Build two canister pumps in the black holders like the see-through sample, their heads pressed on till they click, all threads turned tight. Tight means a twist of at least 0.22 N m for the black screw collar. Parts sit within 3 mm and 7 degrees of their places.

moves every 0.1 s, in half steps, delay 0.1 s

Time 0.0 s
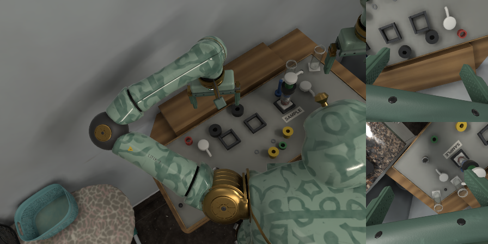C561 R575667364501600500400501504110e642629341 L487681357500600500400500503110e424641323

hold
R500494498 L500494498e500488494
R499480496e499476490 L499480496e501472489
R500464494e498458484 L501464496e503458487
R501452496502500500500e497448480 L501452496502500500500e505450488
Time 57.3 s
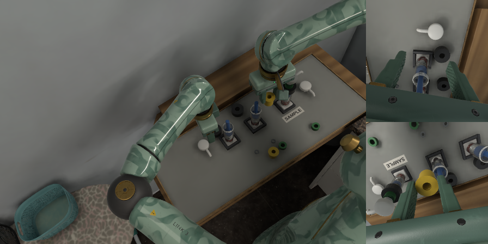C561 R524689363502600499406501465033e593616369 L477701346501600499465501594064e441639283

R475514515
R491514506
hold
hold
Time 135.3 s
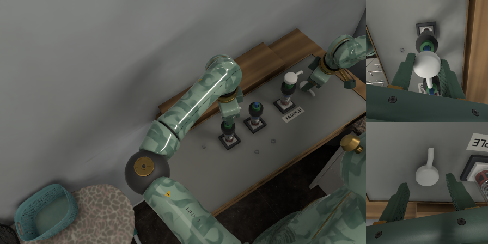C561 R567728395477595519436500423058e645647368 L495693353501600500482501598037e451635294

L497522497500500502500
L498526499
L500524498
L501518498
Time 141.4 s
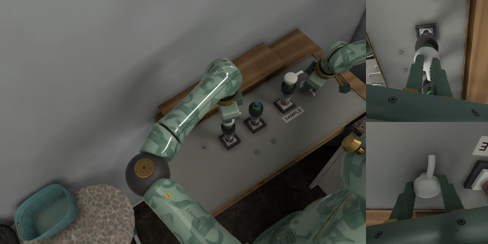C561 R565731396476595520436500423037e643648368 L494696352501600500482500598012e450636294

R501402496500498500500 L485458440500494500540
R499404494500486500500 L477470417500492500540
R497412497498472500500 L475482409500492500540
R495420495498466499500e509468494 L479488423498494499523
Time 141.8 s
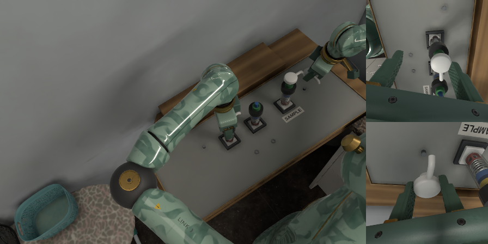C561 R565713396475595519440500420037e646642367 L491689341500600500479500598087e444631285

R494422493500464498500 L483492442498496499500
R494424491500464500500 L492496467
R493428487500464500500
R490432484500464500500
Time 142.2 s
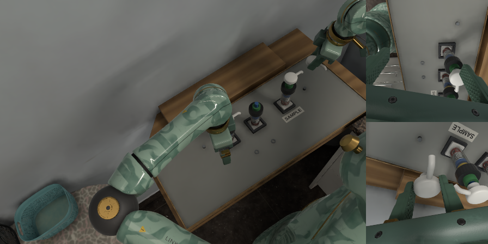C561 R564695394472595511463500407037e648636365 L487687328501600500475500597110e437629275

R484436479500464500500
R478444470500464500500
R472456462500466500500
R465476453500466500500
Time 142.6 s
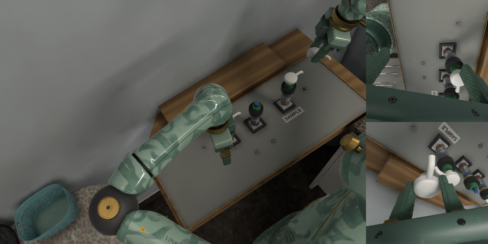C561 R560681390470595503491500400037e646632365 L487687328501600500475500597110e437629275

R462498448500464500500
R458510447500464500500e467494515
R454514450498464500500e461494516
R449516455498464500500
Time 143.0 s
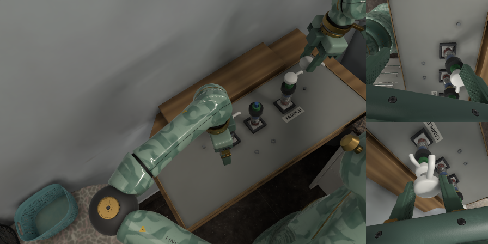C561 R551680378470595494521500402037e637630369 L487687328501600500475500597110e438628275

R445516460500466500500
R440514468500466502500
R437514472500464502500
R433516480500464502500
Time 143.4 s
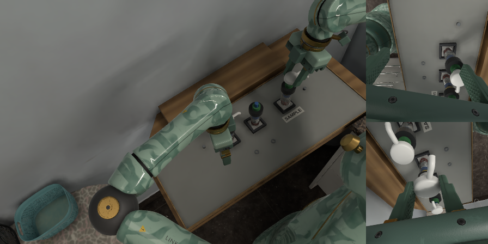C561 R540683370473595486544499410037e628630372 L487687328501600500475501597110e438628275

R430516485500466502500
R429520487500466500500
R431526488500468500500
R450532490500474502500
